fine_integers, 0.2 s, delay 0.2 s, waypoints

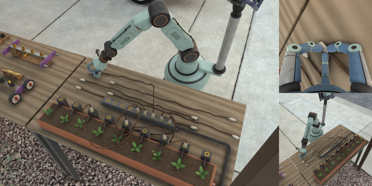R 286 -527 856, 18 -54 -82, -27 78 -57, 12, tips 0 -17 132, 12 6 132, -10 5 132. Base. Camera 1103 230 1908, -57 -30 -77, -42 90 -3
28628,-52716,85646,-4770,28775,-8967,1202,0,-1669,13176,1232,599,13242,-1045,513,13222,0,0,0

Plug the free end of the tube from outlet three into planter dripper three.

28589,-52821,88021,-4948,28665,-8989,0,0,-1134,12982,411,252,12797,-298,211,12790,6,80,1
